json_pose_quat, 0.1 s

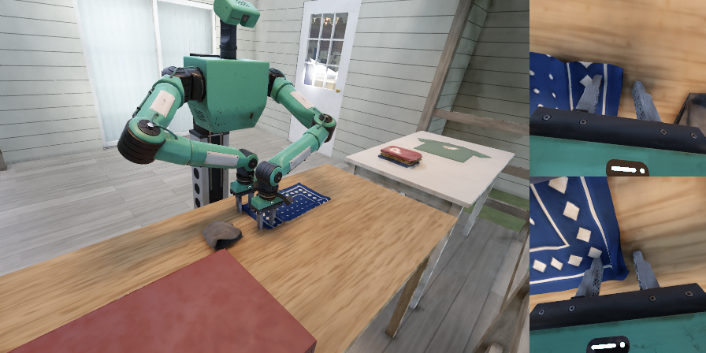R 384 -137 813, 0 2 -100, -4 -100 -2, 43. L 517 -140 813, 0 3 -100, -4 -100 -3, 44. Base. Camera 1084 -690 1391, -66 61 -44, 65 75 7
{"right": {"position": [0.384, -0.137, 0.813], "rotation": [0.012, -1.000, 0.022, -0.001], "gripper": 0.043}, "left": {"position": [0.517, -0.140, 0.813], "rotation": [0.014, -1.000, 0.020, -0.001], "gripper": 0.044}, "base": [0.000, 0.000, 0.000]}

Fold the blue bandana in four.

{"right": {"position": [0.385, -0.138, 0.808], "rotation": [0.007, -1.000, 0.024, 0.001], "gripper": 0.044}, "left": {"position": [0.517, -0.140, 0.807], "rotation": [0.015, -1.000, 0.023, 0.001]}}
